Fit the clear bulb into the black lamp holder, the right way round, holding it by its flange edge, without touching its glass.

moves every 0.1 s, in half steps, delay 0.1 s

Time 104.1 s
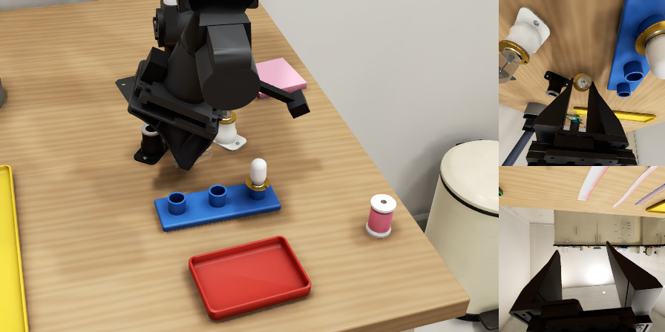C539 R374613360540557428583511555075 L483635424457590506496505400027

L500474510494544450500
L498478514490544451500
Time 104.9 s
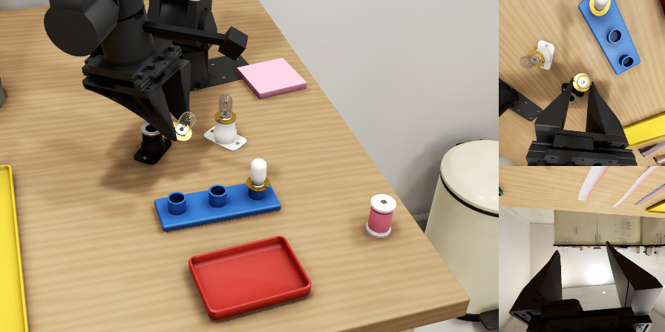C539 R374613360540557428583511555075 L482628427515599500450507414027

L489486508464540465500
L487490510463536471500
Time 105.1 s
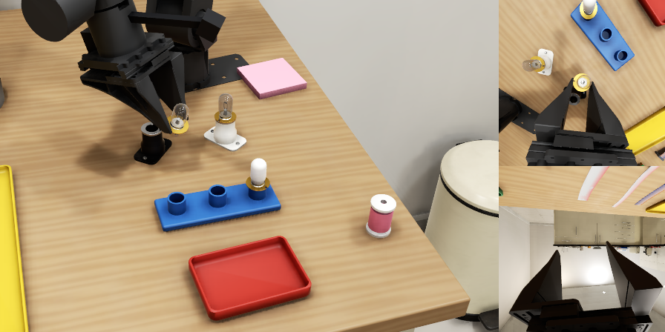C539 R374613360540557428583511555075 L481626428526596488440506420027

L485494510466530477500
L487498510471524482500
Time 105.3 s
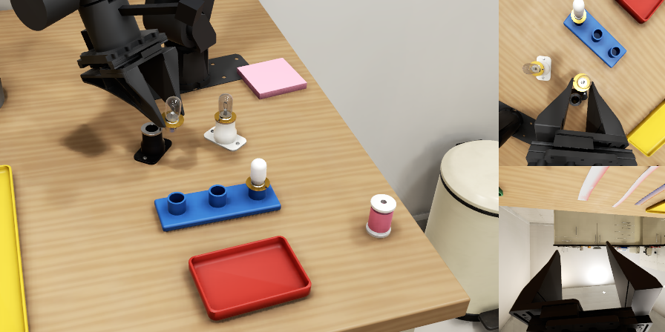C539 R374613360540557428583511555075 L480625429532591475431504427027

L489502508480518487500
L493504507485512492500
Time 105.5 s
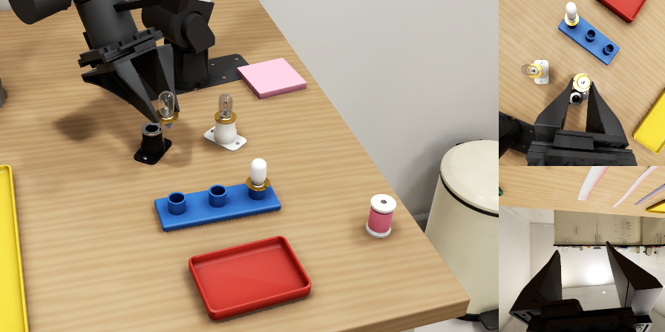C539 R374613360540557428583511555075 L478625429535587465426502433027

hold
hold
